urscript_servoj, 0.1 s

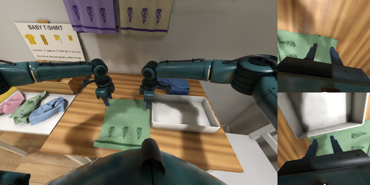R joints 90 11 -107 80 93 -74 -22, 484 -10 843, 0 0 -100, -100 0 0, 43. L joints 88 43 -103 96 87 -76 -37, 481 208 846, 1 1 -100, 100 0 1, 43. Torso joints 365. Base. Head 5 45. Camera 109 7 1295, 70 6 -71, 9 -100 0
servoj([1.5714, 0.1925, -1.8601, 1.3888, 1.6231, -1.2879, -0.3831]) # right
rq_move(155) # right
servoj([1.5372, 0.7549, -1.7962, 1.6706, 1.5131, -1.3272, -0.6460]) # left
rq_move(155) # left
set_torso([0.365])
set_base([0.000, 0.000, 0.0000])
set_head([0.0883, 0.7855])

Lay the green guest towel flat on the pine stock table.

servoj([1.5777, 0.2375, -1.8706, 1.5623, 1.5835, -1.2754, -0.2504]) # right
servoj([1.5346, 0.8257, -1.8121, 1.8417, 1.4716, -1.3243, -0.5404]) # left
set_torso([0.363])
set_base([0.000, 0.000, 0.0002])
